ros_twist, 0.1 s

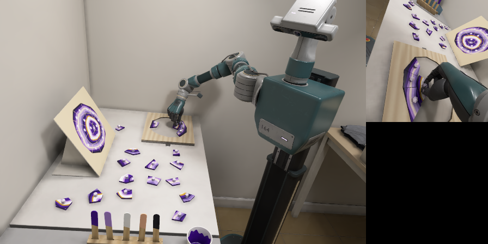R 48 -605 837, -3 1 -100, 91 40 -3, 0, tips 16 36 124, 16 59 125, 7 45 63, -10 43 56, -22 42 51. Base. Camera 805 391 1512, -55 -69 -47, -81 58 10

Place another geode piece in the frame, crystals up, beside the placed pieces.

twist: {linear: {x: -0.007, y: 0.003, z: -0.016}, angular: {x: 0.00, y: 0.00, z: 0.00}}
gripper: {position: 0.000}
thumb: {thumb_x: 0.000, thumb_y: 0.000, thumb_z: 0.000}
index: {index_x: 0.000, index_y: 0.000, index_z: 0.000}
middle: {middle_x: 0.000, middle_y: 0.000, middle_z: 0.000}
ring: {ring_x: 0.000, ring_y: 0.000, ring_z: 0.000}
little: {little_x: 0.000, little_y: 0.000, little_z: 0.000}
cmd_vel: {linear: {x: 0.000, y: 0.000}, angular: {z: 0.00}}
